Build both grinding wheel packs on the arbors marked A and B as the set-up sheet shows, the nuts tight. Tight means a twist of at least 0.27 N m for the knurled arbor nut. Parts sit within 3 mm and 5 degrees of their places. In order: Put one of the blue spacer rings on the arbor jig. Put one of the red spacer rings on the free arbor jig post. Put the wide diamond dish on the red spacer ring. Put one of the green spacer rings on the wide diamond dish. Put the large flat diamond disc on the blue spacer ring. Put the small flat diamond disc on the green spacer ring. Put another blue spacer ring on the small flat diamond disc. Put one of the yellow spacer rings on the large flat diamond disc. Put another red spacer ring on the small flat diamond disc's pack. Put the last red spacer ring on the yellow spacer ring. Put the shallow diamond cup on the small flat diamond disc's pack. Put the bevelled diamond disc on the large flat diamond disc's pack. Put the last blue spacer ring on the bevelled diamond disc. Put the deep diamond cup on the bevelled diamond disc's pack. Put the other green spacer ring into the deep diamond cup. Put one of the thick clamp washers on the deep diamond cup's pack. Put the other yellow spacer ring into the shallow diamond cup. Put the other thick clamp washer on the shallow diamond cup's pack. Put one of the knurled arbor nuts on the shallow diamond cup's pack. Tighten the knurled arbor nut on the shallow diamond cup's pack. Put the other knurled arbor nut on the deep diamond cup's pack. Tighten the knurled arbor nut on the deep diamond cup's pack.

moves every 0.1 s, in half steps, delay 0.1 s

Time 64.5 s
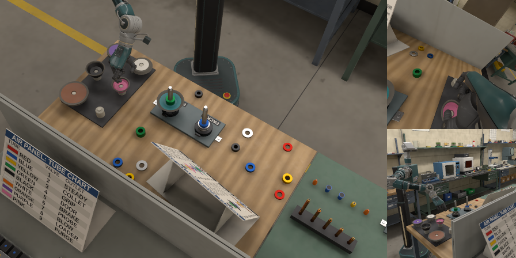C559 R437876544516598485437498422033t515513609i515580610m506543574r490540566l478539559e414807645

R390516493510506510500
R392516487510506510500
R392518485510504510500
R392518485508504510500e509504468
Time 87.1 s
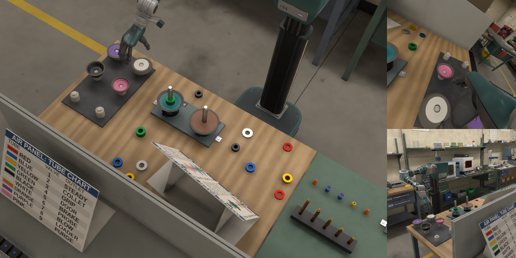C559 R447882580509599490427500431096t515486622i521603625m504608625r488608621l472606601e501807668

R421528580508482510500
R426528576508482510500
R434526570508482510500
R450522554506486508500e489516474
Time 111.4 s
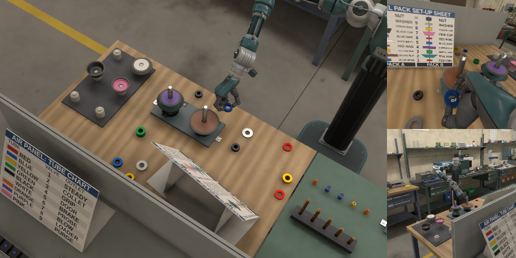C559 R544884514519587454407500463021t517522607i517571608m506545565r490542558l478541552e591806612

R409448537500534500500t500503499
R403450527500534500500
R399452515500532500500
R398454509500532500500i501495498
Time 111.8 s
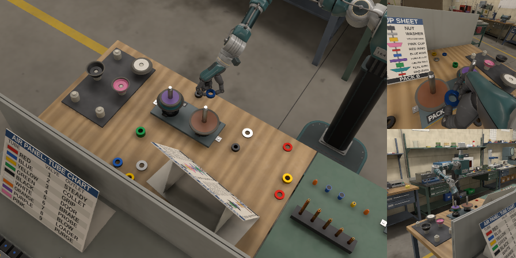C559 R525874522508587451401500486021t517522607i517571608m506544566r490542558l479541553e591804613

R398454505500532500500t500504499i501494498m500500499r500500499l500501499
R398452503500532502500t500505498m500500498r500501498
R402460503500532502500i501493498e472516431
R406472503500530502500t500506498i501492497m500500498l500500499
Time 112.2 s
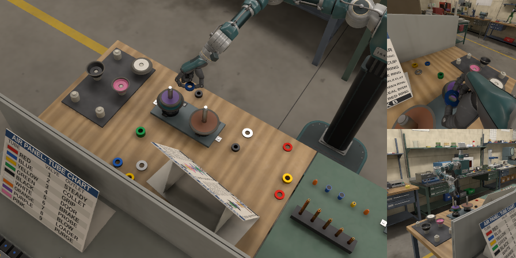C559 R503865523497587450400501507021t517522607i517571608m506544565r490542558l478541552e587808604

R428494502500522502500t500507498
R462520501502512502500
R490528502
Rt500505498i501493498m500501500r500501499
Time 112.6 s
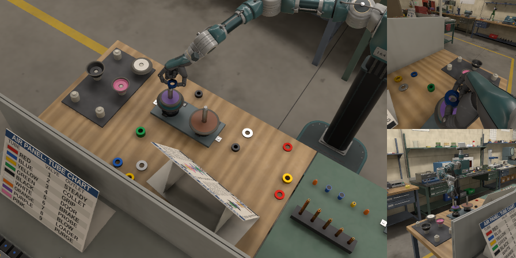C559 R487864524490587451402501522021t517522607i517571608m506544563r490543557l478541551e583811592

R504502502500502502500t500503499i501495499
R506498500i501496499m500500501r500500501
Rt499502499m500499502l501500501
Rr500499502
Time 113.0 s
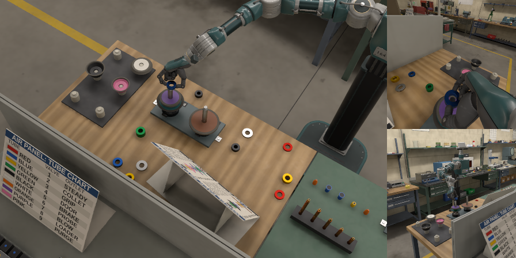C559 R487866524488587452403500523021t517522607i517571608m506545563r490543556l478541551e583812592

R502500500m500500502l501500502
R498508502
R494518504
R496524504
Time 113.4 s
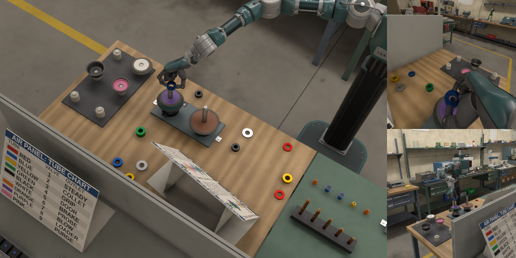C559 R486867524488587452403500523021t516522607i517571608m506545566r490542558l479541553e583812591

R502526502
R506528502500500500500
R506530502
R504540500
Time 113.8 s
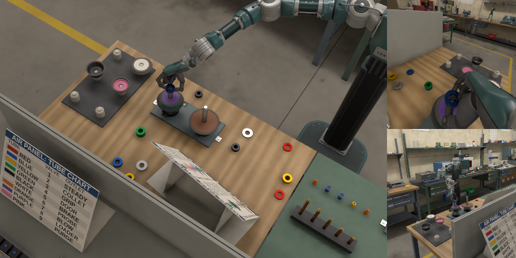C559 R485873525488587452403500523021t516522607i517571608m506545566r490542558l479541553e583814589

R504550500
R504550498
R504538500500500500500
R504526500
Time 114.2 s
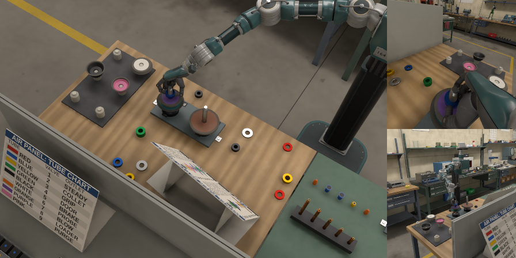C559 R485882525489587452403500523021t516522607i517571608m506545566r490542558l479541553e583818586

R506516500
Rt501503499i500496499
hold
Rt501504499i500495499m500500499l500500499
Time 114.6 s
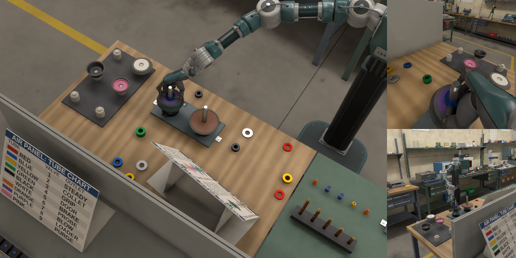C559 R485886525489587451403500523021t517522607i517571608m506545566r490542558l479541553e583820585

Ri500494498r500500499
Rt500505498i501493498m500500498r500500498l500500498
Rt500503499i501497499m500500499r500500499l500500499
Rt499500500i500500501m500500501r500500501l500500501
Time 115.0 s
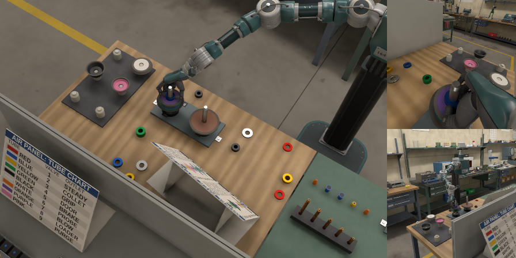C559 R485886525489587452403500523021t517521606i517571608m506545564r490542557l478541552e583820585

Rt500499500i500501500
Rt499498500i499502500
Rt499497500i499502500
Rt498497500i499503500
Rt498492504i498509503m500499503r500500502l501499502
Rt498492504i498510503m500499505r500500503l501498503
Rt498492504i499510503m500500506r500498506l500499502
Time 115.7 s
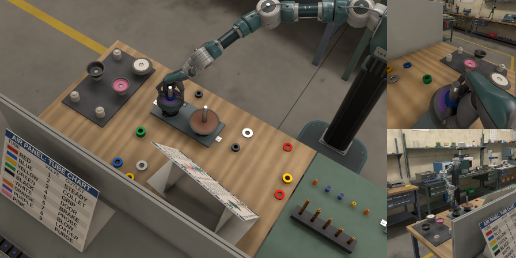C559 R485886525489587451403500523027t516518607i516575608m506544566r490542559l478541554e583820585

Rt497493503i499507502m500500505l500500502
R506494498t497494503l500500502
R506472498m500500502r500500502
R506440498i499500500l500500502
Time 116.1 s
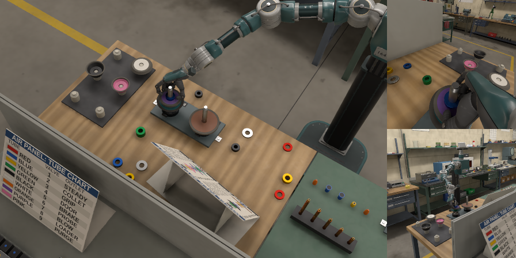C559 R485885525489587451403500523037t516512611i515584611m506544573r490540565l479540557e583820585

R508404500t500502498i500496499m500500501
R526394495t502505497
R550404488500498500500l500499501
R577438476i500498500
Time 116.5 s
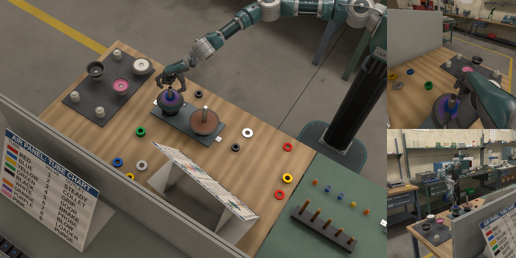C559 R487870524488587452403500523037t514511610i515582610m506544574r490541566l478540559e583814591

R595480469500496500500
R607516465500496500500
R609532465500494500500l501500500
R609534463
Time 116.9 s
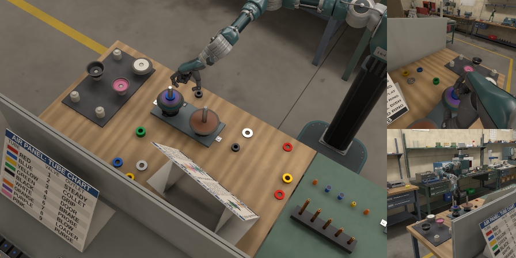C559 R504863519489587452402500521033t516513609i515580610m506544574r490540566l478539559e586809601

R609534463500496500500e504494512
R609534461500496500500
R607532461500494500500
R605536459
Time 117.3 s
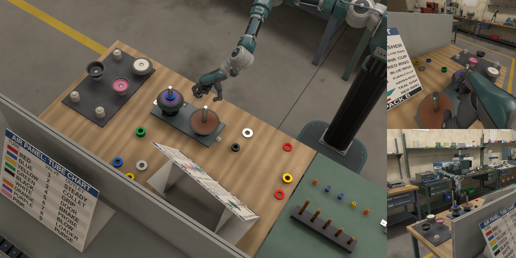C559 R525870511490587451402499519033t516513609i515580610m506544574r490540566l479539559e587808604

R604534453500496498500
R602534447498496498500
R600532443498494500500
R598534441
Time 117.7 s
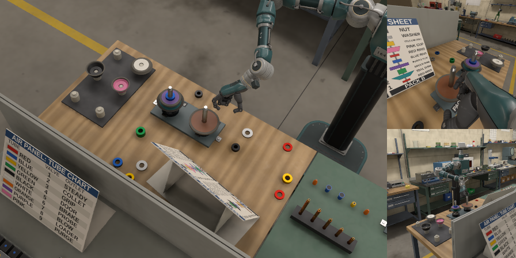C559 R545877502492587451401500516033t516513609i515580610m506544574r490540566l479539559e586812601

R596534439500496500500e488534440
R594534435500496500500e490538434
R590532431500496500500
R588536429500496500500
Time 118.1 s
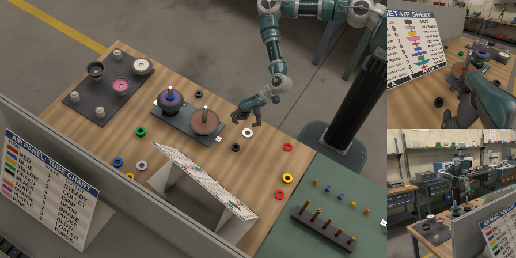C559 R564884490493586450401500513033t516513609i515580610m506544574r490540566l479539559e584820589

R584534427500496500500
R582534425500496500500e511548412
R583532421500496500500e515544408
R581532418500496500500
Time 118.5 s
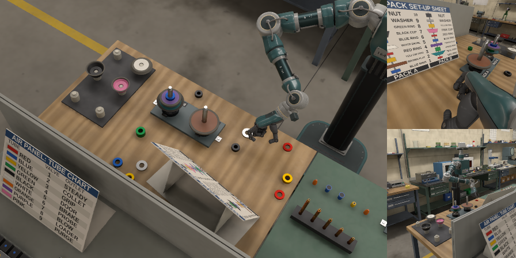C559 R581891475495587450401500511033t516513609i515580610m506544574r490540566l479539559e585830573

R581532420500496500500
R578532424500496500500
R576530426500496500500e537536415
R564526438e534526429
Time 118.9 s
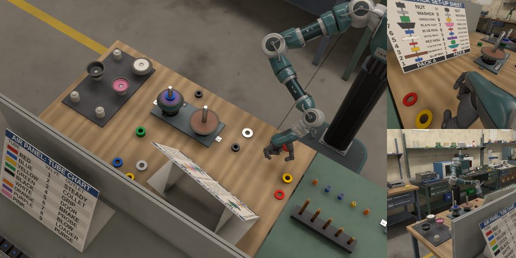C559 R596898459496587450400500508033t516513609i515580610m506544574r490540566l479539559e591840555

R545522455500498500500e526518451
R525516477
hold
R504500500
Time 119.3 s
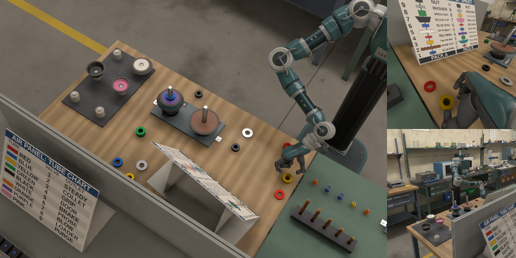C559 R606903449497587450400501506033t516513609i515580610m506544574r490540566l479539559e596844544

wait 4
R502500502
hold
hold
hold
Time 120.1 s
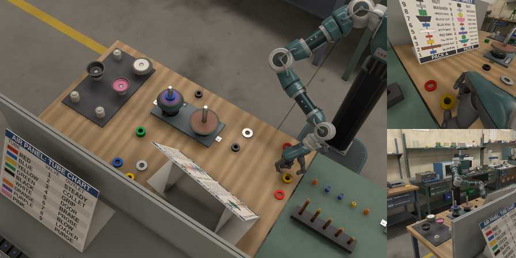C559 R606903449497587450400501506033t516513609i515580610m506544574r490540566l479539559e596845544

R498514492500500502500t500501499i500499498
R496526484
R496536484t500501499
R500532490
R500528496
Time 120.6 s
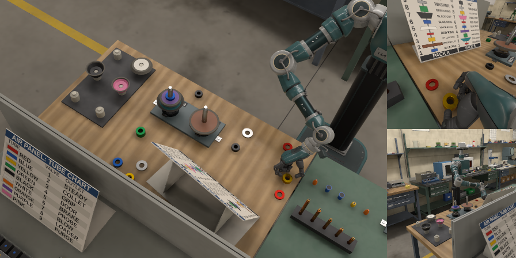C559 R605908447497587450400500506032t516514608i516579609m506544574r490540566l479539559e598846542

R502518498
R502510502
R504506502
hold
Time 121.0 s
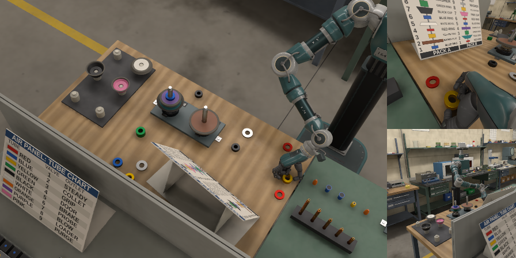C559 R605911446497587450400500506031t516515608i516579608m506544573r490540566l479539559e600848541

Rm500500502
hold
Rt501505498i501495499
hold
R504506502498500500500m500500501
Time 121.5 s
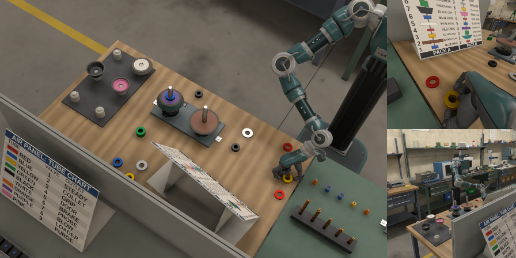C559 R605911446497587450400500506030t516516608i516578608m506544573r490540566l479539559e600848541

Rt500504500i500495500
Rt500499500i501495500
Ri501495500
Rt500500499i500499500
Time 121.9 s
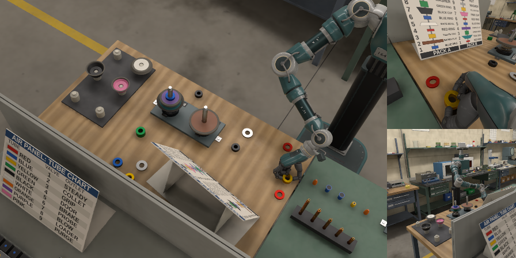C559 R605911446497586450400500506023t516519607i517571608m506544573r490540566l479539559e600848541

Rt500504500i500498499m500500501r500500499
Rt500507499i500495498m500500498r500500497l500500498
Rt500507499i501493498m500500497
R498494506i501494498m500500497r500500497l501500497e494490502
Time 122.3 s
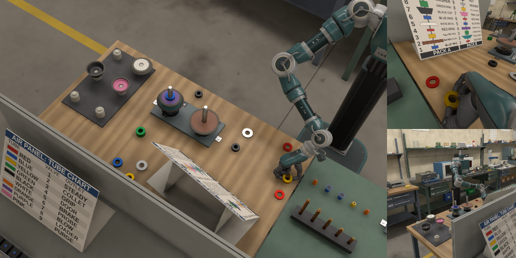C559 R605911446497586450400500506022t516520607i517570607m506544572r490541565l479539559e600848541

R488474510t500507498i501492497m500500497r500500497e484480509
R465452523500502500500m500500497l501501497e469470527
R441442540500504500500t500505498i501494498m500500497r500500497e458464549
R420440556500506500500t500504499i501495499m500500497l500500498e454456565
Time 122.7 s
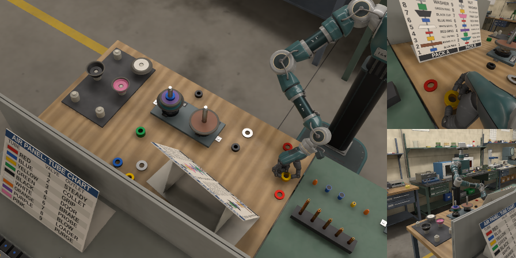C559 R602908448497587450400500506021t517521607i517570607m506544568r491540561l480539555e597845544

R414442561500506500500t500502499i501496499r499501497l500500498e458454571
R414442559500506500500r499501498l500501499e462452573
R414442557e468452573
R414442559500504500500m500500501r500501500l500501500e474452571
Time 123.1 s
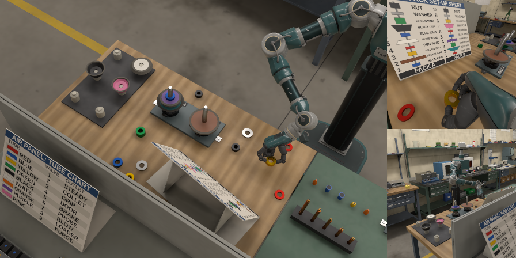C559 R585896460495586450401500510021t517521607i517570608m506544565r490541558l479540553e588836558

R414440559500506500500e478450571
R414444561500506500500e484454568
R414442559500506500500e488454566
R414442559500506500500e492456564
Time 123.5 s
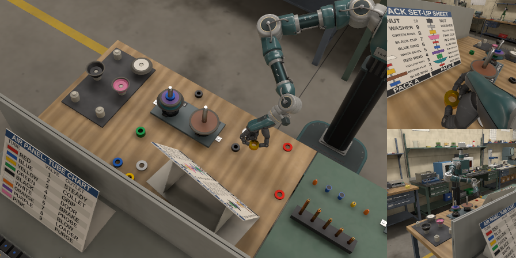C559 R567885471493586450401500514021t517521607i517570608m506544566r490542558l479541553e584826572

R414442559500506502500e496458560
R414442559500506502500e500462560
R414442561500506500500e502464552
R414442559500506500500e504468550
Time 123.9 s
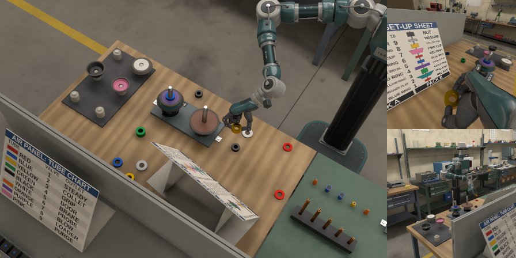C559 R549874483491586450402499518021t517521607i517571608m506544566r490542558l479541553e583818584

R414442559500506500500e505468542
R416448557500506500500
R420460558
R439484546500504500500
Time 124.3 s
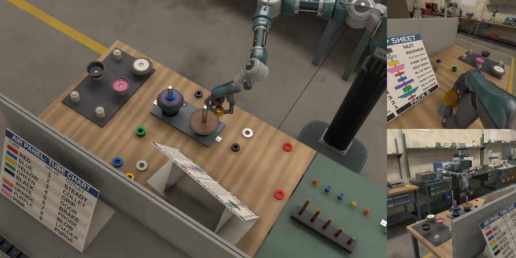C559 R531863495489586451402500522021t517521607i517571608m506544566r490542558l479541553e583812593

R467514525
R492528508t499503499i501495499
hold
R504502500i500495499
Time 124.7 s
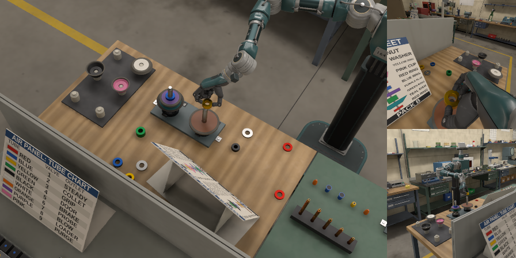C559 R522864501489586451403500523021t517521607i517571608m506544566r490542558l479541553e584811595

Rt499502498
hold
R502500500
R500510502
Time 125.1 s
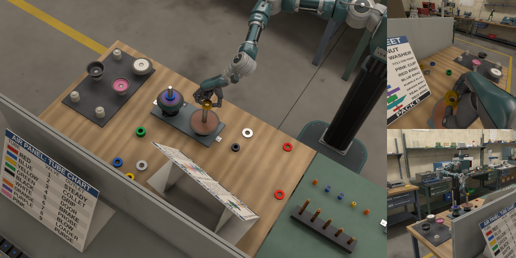C559 R522864501488586451403500523021t516521607i517571608m506544566r490542558l479541553e584811595

R496520504498500500500
R498526504
R500528502
R504528500
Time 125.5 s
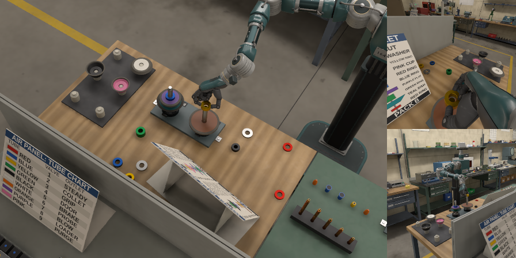C559 R521868501488586450403500523021t516521607i517571608m506544566r490542558l479541553e584812595

R504530500
R502540500
R502556500
R504570500
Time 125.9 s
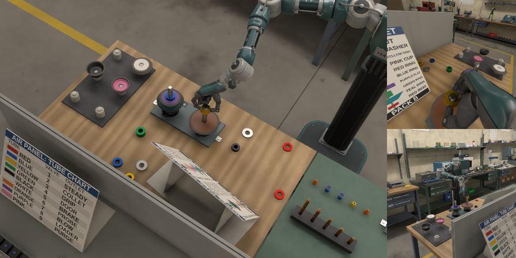C559 R521874501488586450403500524021t516521606i517571608m506544566r490542558l479541553e584814594

R504574500e499522480
R504560500
R502542500
R504524502t500503499i501494498
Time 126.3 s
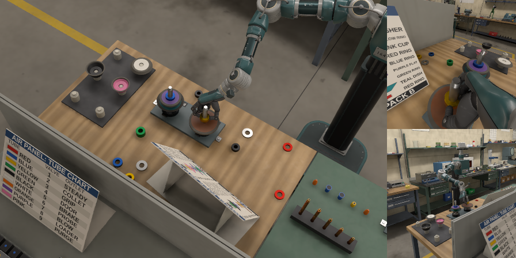C559 R521889501489586450403501523021t516521606i517571608m506544566r490542558l479541553e584818590

R504516500t500502499i501495498
hold
hold
Rt500503499i501494499
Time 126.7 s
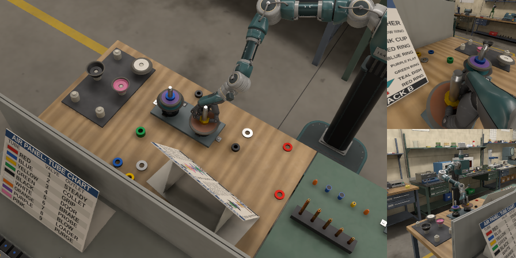C559 R521892501488586450403500524021t516521607i517571608m506544566r490542558l479541553e584820589

Rt500502499i501495499
Rt500503499i501494499
Rt500501499i500497499
R502500500t499500500i499500500
Rt500499500i500501500
Rt500498500i500502500
Rt499497500i500502500
Rt498497500i500503500
Rt499493504i499507502m500500503r500500502l500500502
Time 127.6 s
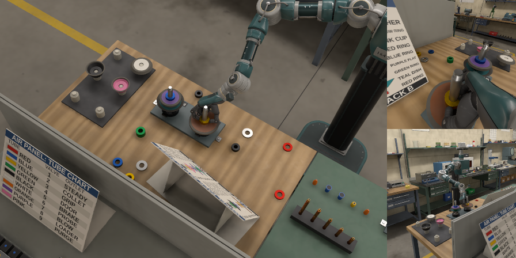C559 R521893501488586450403501524025t516518607i517573608m506544566r490542558l479541553e584820589

Rt500496502m500500506r500499505
Rm500500506l501498503
Rm500500507r500499505l501498503
R502488500r500500502l500499504
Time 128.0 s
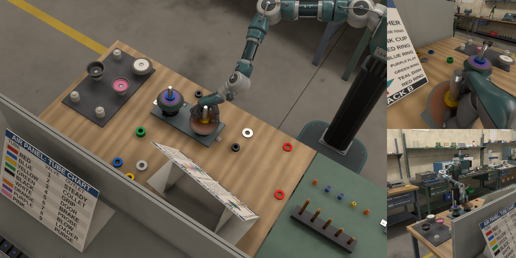C559 R521892501488586450403500524033t515514609i516580610m506544571r490541563l479540556e584820589

R502466500m500501505r500500502
R502434500m500500503l500500502
R506402500m500500499r500500501
R510386502500498500500
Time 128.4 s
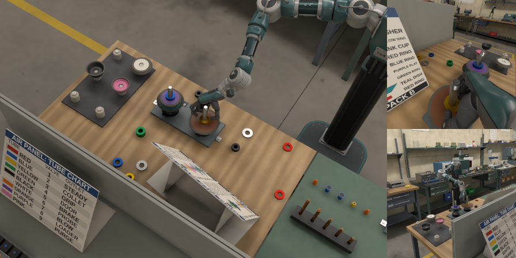C559 R521884501488586450403500524033t515514609i516580610m506544576r490540565l478539559e584818591

R518382499500494500500
R540412495500486500500
R572456488500474500500
R597504483502466500500
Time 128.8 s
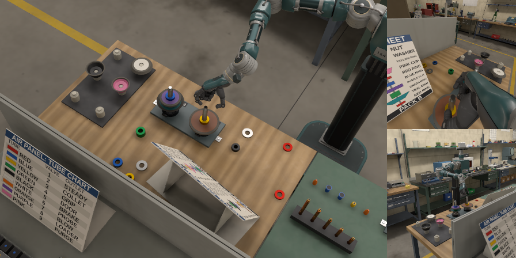C559 R526864500491586450402500518033t515514609i516580610m506544574r490540566l479539559e585811597

R605534481502464500500
R605550481500464500500
R603554481500464500500
R603554481500464500500e502500504
